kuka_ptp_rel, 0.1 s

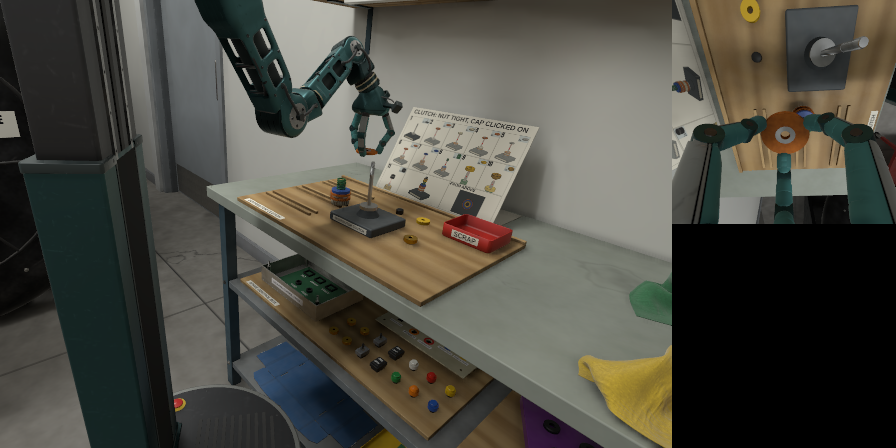R joints -44 26 100 -27 -95 -144, 451 286 180, 0 1 -100, -100 4 0, 50, tips 0 -32 152, 30 17 152, -28 16 152. Torso joints 760. Base. Camera 153 -738 398, 20 90 -38, 98 -19 6

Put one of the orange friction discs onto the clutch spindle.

PTP_REL {A1 2.07, A2 -1.75, A3 4.48, A4 0.50, A5 -1.83, A6 -2.27}
GRIP(34.9)
